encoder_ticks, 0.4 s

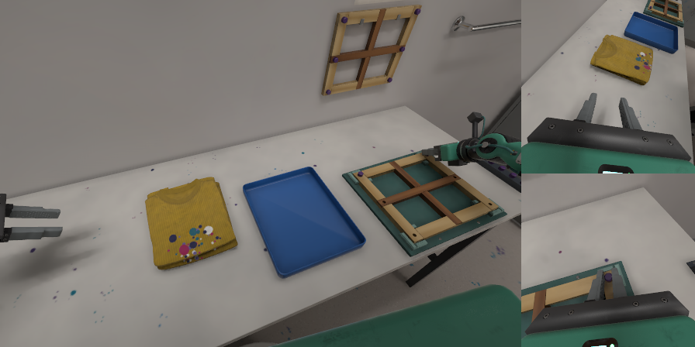R joints 91 87 -116 81 -69 19 -21, 595 -712 41, 74 0 -67, 0 -100 0, 14. L joints 34 88 -41 117 122 -51 126, 488 346 143, 27 -68 -68, -93 -37 1, 43. Torso joints 580. Base. Camera 131 -18 571, 67 -15 -72, -22 -97 0
3087,3043,733,2970,1259,2267,1811,14,2434,3048,1576,3384,3438,1472,3476,43,580,0,0,2048

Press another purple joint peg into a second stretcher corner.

3088,3044,734,2970,1257,2270,1812,25,2433,3048,1576,3384,3438,1472,3476,43,580,0,0,2048
